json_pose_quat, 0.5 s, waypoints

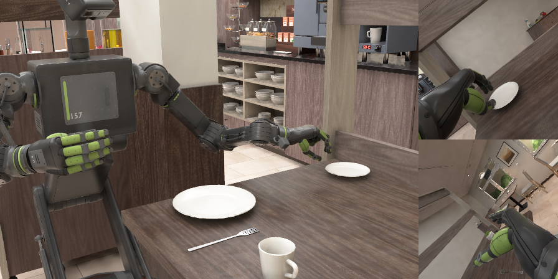R 545 -110 289, 4 99 15, 98 -7 17, 96, tips 15 -12 123, 21 106 124, 4 106 125, -13 107 122, -28 104 102. L 415 631 80, 16 62 -77, -19 -75 -64, 21, tips 15 -29 124, 23 -65 126, 6 -65 125, -10 -40 66, -22 -39 59. Camera 1435 -351 524, -84 47 -27, 50 87 -3
{"right": {"position": [0.545, -0.110, 0.289], "rotation": [0.475, -0.432, -0.491, -0.589], "gripper": 0.096, "thumb": [0.015, -0.012, 0.123], "index": [0.021, 0.106, 0.124], "middle": [0.004, 0.106, 0.125], "ring": [-0.013, 0.107, 0.122], "little": [-0.028, 0.104, 0.102]}, "left": {"position": [0.415, 0.631, 0.080], "rotation": [0.337, -0.933, 0.116, -0.043], "gripper": 0.021, "thumb": [0.015, -0.029, 0.124], "index": [0.023, -0.065, 0.126], "middle": [0.006, -0.065, 0.125], "ring": [-0.010, -0.040, 0.066], "little": [-0.022, -0.039, 0.059]}}

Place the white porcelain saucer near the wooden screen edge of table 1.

{"left": {"position": [0.417, 0.646, 0.024], "rotation": [0.381, -0.916, 0.113, -0.048], "index": [0.023, -0.065, 0.125], "middle": [0.006, -0.064, 0.125], "little": [-0.021, -0.039, 0.059]}}
